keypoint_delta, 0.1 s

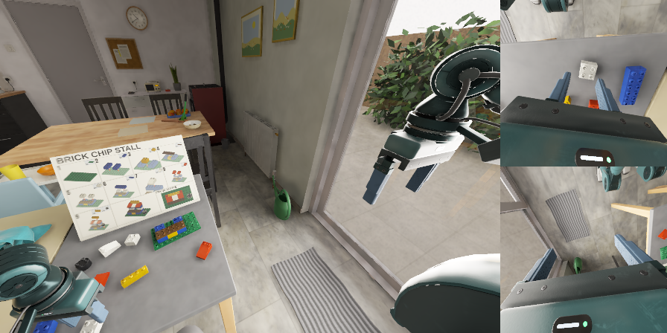R 291 224 259, 0 100 0, -95 0 -30, 110. L -365 489 133, 1 100 -1, -99 1 -12, 47. Base. Camera 539, 0 54 84, 100 0 0

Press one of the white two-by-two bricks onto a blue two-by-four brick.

R500500500 L496505489500500497500500503 B500500500
